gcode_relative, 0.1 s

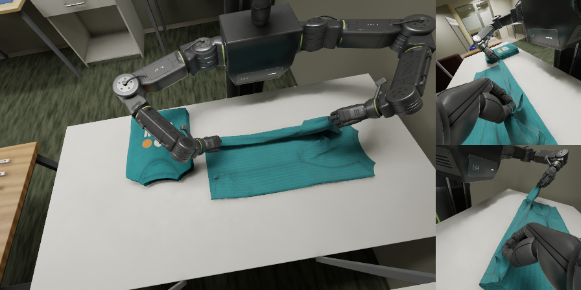R 328 -242 77, -48 0 -88, 0 100 -1, 0, tips 15 42 101, 18 51 107, 5 47 106, -10 41 103, -23 42 91. L 366 231 162, -38 0 -93, -3 100 1, 0, tips 9 -43 100, 18 -45 105, 6 -49 107, -11 -40 102, -23 -42 92. Base. Camera 728 -221 815, -45 0 -89, 16 98 -8

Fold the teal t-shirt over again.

T1 G91 G1 X3.4 Y0.1 Z-2.1 A-0.3 B0.6 C0.0 S0.0
T2 G91 G1 X6.2 Y0.2 Z-6.2 A-0.3 B0.7 C-0.7 S0.0
